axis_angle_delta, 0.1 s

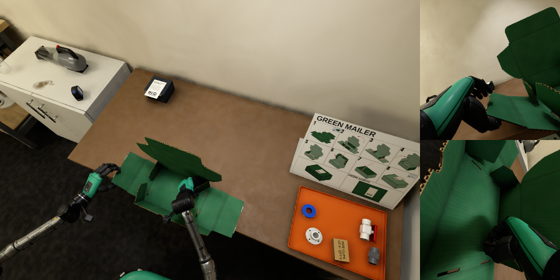R 625 -129 18, 24 -37 -90, 60 78 -17, 0, tips 13 36 124, 20 50 123, 4 49 125, -12 49 121, -28 51 109. L 582 211 85, 66 -34 -66, -71 -2 -70, 58, tips 15 -10 124, 21 -83 125, 4 -83 125, -12 -83 122, -27 -86 109. Base. Camera 386 -350 1027, 44 20 -87, 30 -95 -7

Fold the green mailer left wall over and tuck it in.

right position: -0.3 -0.3 -1.6; rotation: -0.36 0.93 -0.02 1.5; thumb: 0.3 1.3 -0.4; index: 0.0 -0.2 0.0; middle: 0.0 -0.2 -0.1; ring: 0.0 0.0 0.0; little: 0.0 0.0 0.0
left position: -0.2 -3.0 3.7; rotation: -0.68 -0.34 -0.65 3.8; gripper: 5.7; thumb: 0.0 -0.1 0.0; index: 0.0 0.0 0.0; ring: 0.0 0.0 0.0; little: 0.0 0.0 0.0
base: 0.0 0.0 0.0
